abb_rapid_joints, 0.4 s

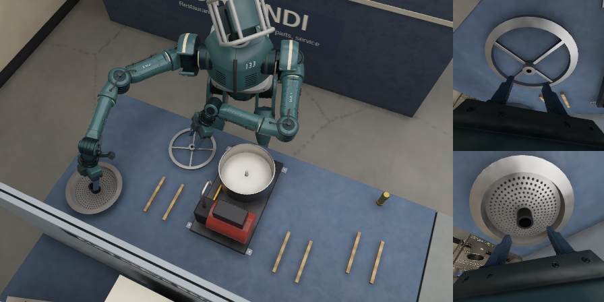R joints 107 49 -120 49 -83 69 -138, 611 -540 93, 26 -23 -94, 68 73 1, 72. L joints 83 3 -84 107 -117 77 -134, 364 -155 73, 27 -42 -86, 85 52 1, 58. Torso joints 336. Base. Camera 1179 152 1509, -47 -10 -88, -13 99 -4
T_ROB_R: MoveAbsJ [107.3,49.0,-120.0,48.7,-83.4,69.1,-138.3], vmax, fine, tool0;
T_ROB_R: g_MoveTo 72.4;
T_ROB_L: MoveAbsJ [82.9,3.2,-83.7,107.5,-116.7,76.7,-134.0], vmax, fine, tool0;
T_ROB_L: g_MoveTo 58.1;
Set_torso [336.0];
Set_base [0.0,0.0,0.0];

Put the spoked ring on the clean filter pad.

T_ROB_L: MoveAbsJ [79.3,1.1,-88.2,103.0,-121.4,72.3,-134.7], vmax, fine, tool0;
Set_base [-0.1,0.1,0.0];
